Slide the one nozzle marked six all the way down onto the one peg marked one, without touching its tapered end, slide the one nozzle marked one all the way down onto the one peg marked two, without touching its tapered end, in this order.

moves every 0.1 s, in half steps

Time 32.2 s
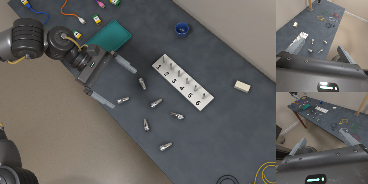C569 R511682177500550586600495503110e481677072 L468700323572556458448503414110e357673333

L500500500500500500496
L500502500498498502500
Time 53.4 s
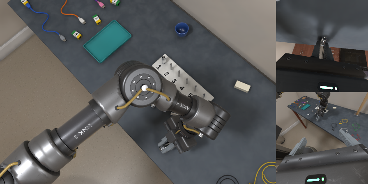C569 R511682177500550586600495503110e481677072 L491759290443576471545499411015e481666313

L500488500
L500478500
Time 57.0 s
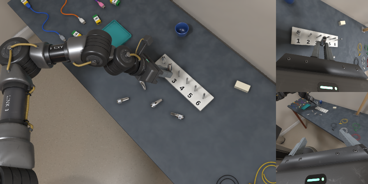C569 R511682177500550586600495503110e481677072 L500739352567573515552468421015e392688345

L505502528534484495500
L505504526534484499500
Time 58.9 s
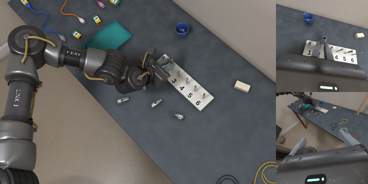C569 R511682177500550586600495503110e481677072 L501744363557562553568501426015e403677348

L500512498e508492501
L500516500e510490501
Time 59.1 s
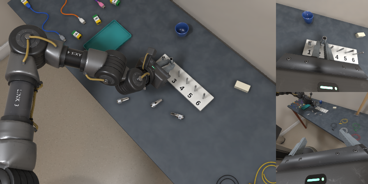C569 R511682177500550586600495503110e481677072 L501746362557562553568501426015e404676348

L498522500e512490501
L500526500e516492500
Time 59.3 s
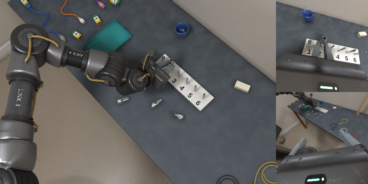C569 R511682177500550586600495503110e481677072 L501748362557562553568501426015e405675348

L500528500e520492500
L500524500
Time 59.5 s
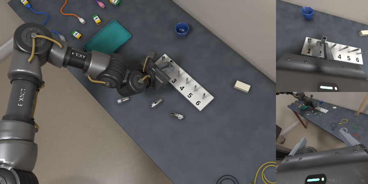C569 R511682177500550586600495503110e481677072 L501751363557562553568501426015e408674348

L498522498
L500516498
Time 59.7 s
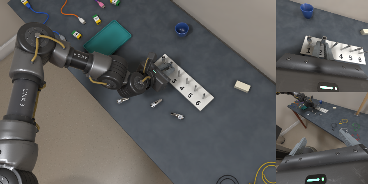C569 R511682177500550586600495503110e481677072 L501754362557562553568501426015e409674348

L500512500
L500508500
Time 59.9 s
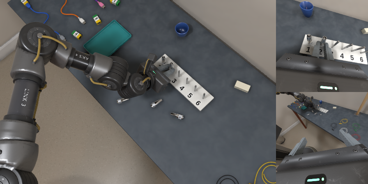C569 R511682177500550586600495503110e481677072 L501755362557562553568501426015e410674348

L500506500
hold
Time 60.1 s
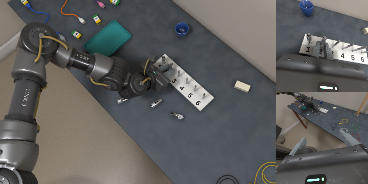C569 R511682177500550586600495503110e481677072 L501756363557562553568501426015e410674348

hold
hold
L500500498500500500512
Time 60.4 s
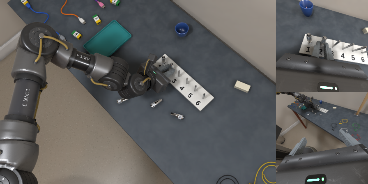C569 R511682177500550586600495503110e481677072 L501756363557562553568501426015e410674348

hold
hold
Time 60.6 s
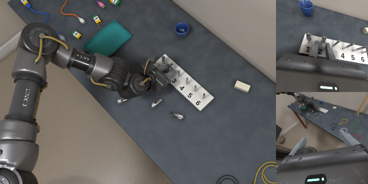C569 R511682177500550586600495503110e481677072 L501756362557562553568501426027e411674348

hold
L498496498
